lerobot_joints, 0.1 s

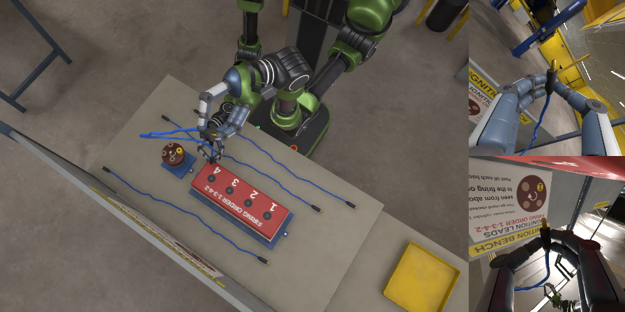R joints -18 0 105 -103 -19 6, 651 -22 1064, 75 62 22, -59 78 -21, 8, tips 0 -14 144, 12 12 146, -12 12 146. L joints -5 84 94 -157 60 -46, 737 133 1706, 100 -2 -5, 3 -62 78, 8, tips 0 18 143, 12 -7 146, -12 -7 146. Torso joints 586. Base. Camera 901 351 2313, -23 -23 -95, -57 82 -6
{"right_j1.pos": -17.8, "right_j2.pos": -0.2, "right_j3.pos": 104.6, "right_j4.pos": -102.7, "right_j5.pos": -18.9, "right_j6.pos": 6.4, "right_grip.pos": 7, "right_thumb_x.pos": 0.0, "right_thumb_y.pos": -13.7, "right_thumb_z.pos": 143.6, "right_index_x.pos": 11.5, "right_index_y.pos": 11.8, "right_index_z.pos": 146.1, "right_middle_x.pos": -11.5, "right_middle_y.pos": 11.8, "right_middle_z.pos": 146.5, "left_j1.pos": -5.4, "left_j2.pos": 83.5, "left_j3.pos": 94.1, "left_j4.pos": -157.0, "left_j5.pos": 60.2, "left_j6.pos": -45.5, "left_grip.pos": 6, "left_thumb_x.pos": 0.0, "left_thumb_y.pos": 18.0, "left_thumb_z.pos": 143.4, "left_index_x.pos": 11.5, "left_index_y.pos": -7.5, "left_index_z.pos": 145.8, "left_middle_x.pos": -11.5, "left_middle_y.pos": -6.6, "left_middle_z.pos": 145.7, "t1.pos": 586.1, "forward.pos": 0.0, "left.pos": 0.0, "turn_left.pos": 0.0}

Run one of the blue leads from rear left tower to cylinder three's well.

{"right_j1.pos": -4.3, "right_j2.pos": 3.2, "right_j3.pos": 103.7, "right_j4.pos": -111.3, "right_j5.pos": 6.7, "right_j6.pos": 19.2, "right_grip.pos": 0, "right_thumb_x.pos": 0.0, "right_thumb_y.pos": 14.4, "right_thumb_z.pos": 127.6, "right_index_x.pos": 11.5, "right_index_y.pos": -14.1, "right_index_z.pos": 133.1, "right_middle_x.pos": -11.5, "right_middle_y.pos": -15.1, "right_middle_z.pos": 131.5, "left_j1.pos": -5.5, "left_j2.pos": 79.7, "left_j3.pos": 95.3, "left_j4.pos": -158.1, "left_j5.pos": 57.5, "left_j6.pos": -42.2, "left_grip.pos": 0, "left_thumb_x.pos": 0.0, "left_thumb_y.pos": -10.1, "left_thumb_z.pos": 129.3, "left_index_x.pos": 11.5, "left_index_y.pos": 17.4, "left_index_z.pos": 130.9, "left_middle_x.pos": -11.5, "left_middle_y.pos": 18.2, "left_middle_z.pos": 130.7, "t1.pos": 586.1, "forward.pos": -0.1, "left.pos": 0.1, "turn_left.pos": 0.0}
